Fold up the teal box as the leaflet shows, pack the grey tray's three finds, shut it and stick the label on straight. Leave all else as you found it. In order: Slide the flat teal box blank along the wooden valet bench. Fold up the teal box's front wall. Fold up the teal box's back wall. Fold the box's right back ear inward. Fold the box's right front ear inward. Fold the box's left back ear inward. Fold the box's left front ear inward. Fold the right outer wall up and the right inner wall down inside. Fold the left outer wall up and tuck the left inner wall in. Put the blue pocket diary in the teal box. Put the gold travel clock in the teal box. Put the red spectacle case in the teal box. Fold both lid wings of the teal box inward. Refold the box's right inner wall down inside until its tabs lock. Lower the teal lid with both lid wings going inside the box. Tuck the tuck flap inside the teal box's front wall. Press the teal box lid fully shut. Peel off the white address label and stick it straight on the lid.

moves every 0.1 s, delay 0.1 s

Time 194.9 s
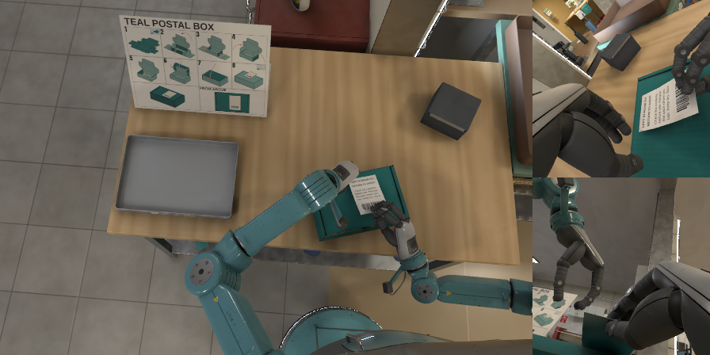C572 R568785320439531573511412546000t515540623i520550625m504554625e661768262 L546778334500600502432501427027t515474625i521432625m504432625e472746274

R500504499 L521511504
L528513505
L531515505
L530515505
L522516504
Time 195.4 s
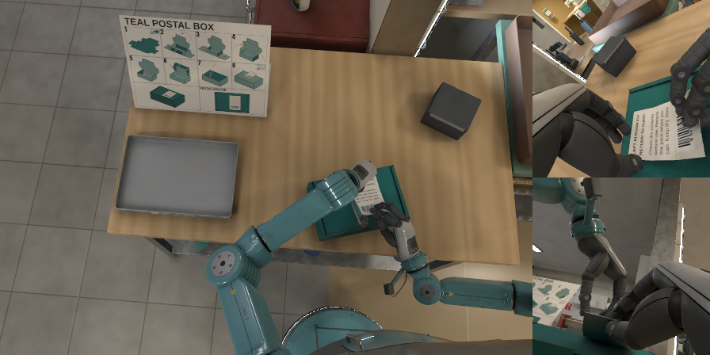C572 R568787319440536571510415551000t515540623i520550625m504554625e662768261 L560785337500600502432501427027t515474625i521432625m504432625e485750278

L513516502
R500500500 L506516501
L502513501
L500509500
Rt502510496i500490495m500496498 L499507499500500501500
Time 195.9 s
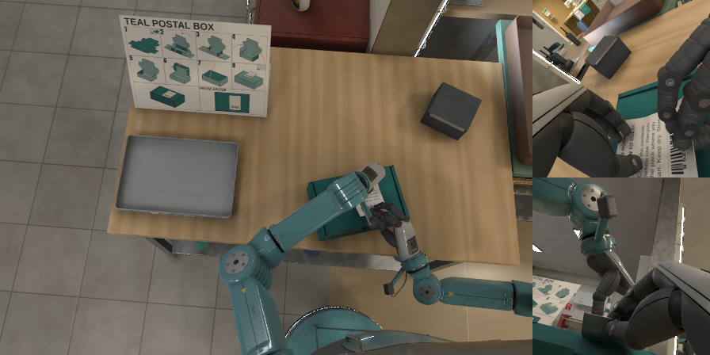C572 R568787319440536571510415551000t515540623i520550625m504554624e662768261 L564791338500600503432502427026t514474624i521432625m504432625e488752278

Rt503512496i499488495 Lt501501500
Rt502510496i499490495
Rt501506498i499493497m500498499 Lt502501500
Rt501502500i501497499m500499500
Rt501500500i501501500m500501500 Lt502501501
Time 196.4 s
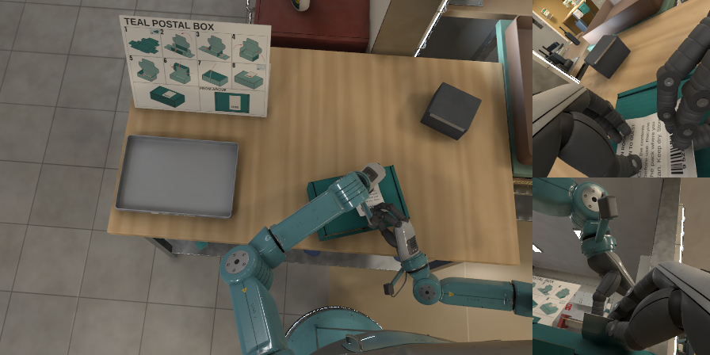C572 R568787319440536571510415551000t515540623i520550625m504553624e662768261 L564791338499600502432501427026t514473624i521432625m504432625e489752278

Rt500499500i501501500m500502500
Rt500498500i501502500m500503500 Lt502501501
Rt501498499i500503500m500503500
Rt501495499i500508500m500506500 Lt502502501
Rt501488500i500514501m500511501
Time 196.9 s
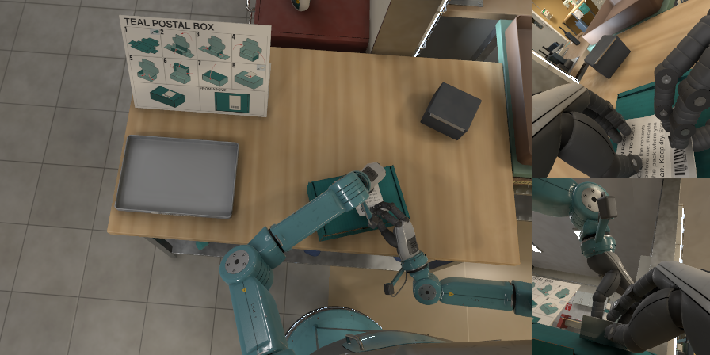C572 R568787319440536571510415551004t514536624i521553625m504556624e662768261 L564791338499600503432501427026t514474624i521432625m504432625e489752278

Rt502486500i500513501m500511501 Lt503502501
Rt502487500
Rt503491500i500504500
Rt504495500
hold
